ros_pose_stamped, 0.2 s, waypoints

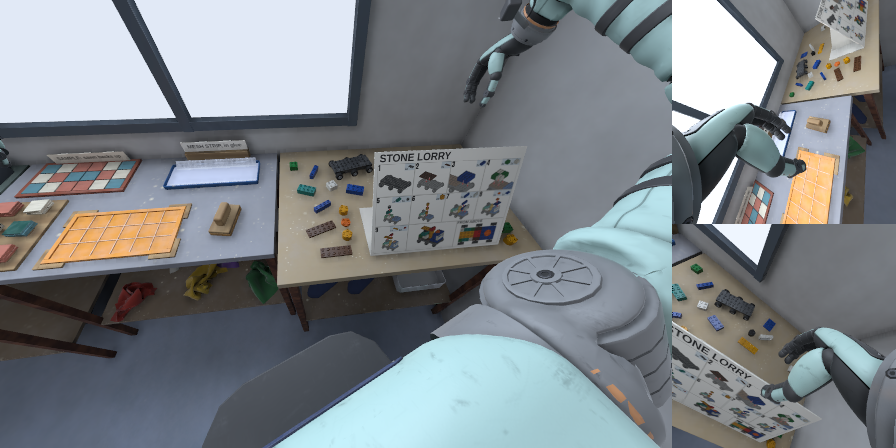R 411 -549 388, -23 19 -95, 86 -42 -29, 45, tips 13 11 105, 18 68 106, 4 68 105. L 539 281 387, 0 0 -100, -50 87 0, 41, tips 13 -12 105, 20 -66 106, 6 -66 106. Base. Head -28 49. Camera 105 -38 602, 52 -30 -80, -46 -89 4
right_pose: {position: {x: 0.4107, y: -0.5487, z: 0.3877}, orientation: {x: -0.843, y: -0.516, z: 0.049, w: 0.145}}
right_gripper: {position: 0.0450}
right_thumb: {thumb_x: 0.0127, thumb_y: 0.0105, thumb_z: 0.1046}
right_index: {index_x: 0.0176, index_y: 0.0684, index_z: 0.1055}
right_middle: {middle_x: 0.0035, middle_y: 0.0678, middle_z: 0.1054}
left_pose: {position: {x: 0.5392, y: 0.2812, z: 0.3873}, orientation: {x: -0.256, y: 0.967, z: 0.000, w: 0.001}}
left_gripper: {position: 0.0411}
left_thumb: {thumb_x: 0.0126, thumb_y: -0.0124, thumb_z: 0.1048}
left_index: {index_x: 0.0200, index_y: -0.0664, index_z: 0.1057}
left_middle: {middle_x: 0.0057, middle_y: -0.0657, middle_z: 0.1056}
base: {forward: 0.0000, left: 0.0000, turn_left: 0.000}
head: {pan: -0.480, tilt: 0.854}

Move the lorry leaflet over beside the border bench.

right_pose: {position: {x: 0.4120, y: -0.5589, z: 0.3748}, orientation: {x: -0.823, y: -0.527, z: 0.099, w: 0.186}}
right_gripper: {position: 0.0451}
right_thumb: {thumb_x: 0.0128, thumb_y: 0.0100, thumb_z: 0.1046}
right_index: {index_x: 0.0177, index_y: 0.0685, index_z: 0.1055}
right_middle: {middle_x: 0.0035, middle_y: 0.0676, middle_z: 0.1054}
left_pose: {position: {x: 0.5394, y: 0.2815, z: 0.3872}, orientation: {x: -0.260, y: 0.966, z: 0.003, w: 0.000}}
left_thumb: {thumb_x: 0.0127, thumb_y: -0.0122, thumb_z: 0.1048}
left_index: {index_x: 0.0200, index_y: -0.0667, index_z: 0.1057}
base: {forward: -0.0002, left: -0.0001, turn_left: 0.000}
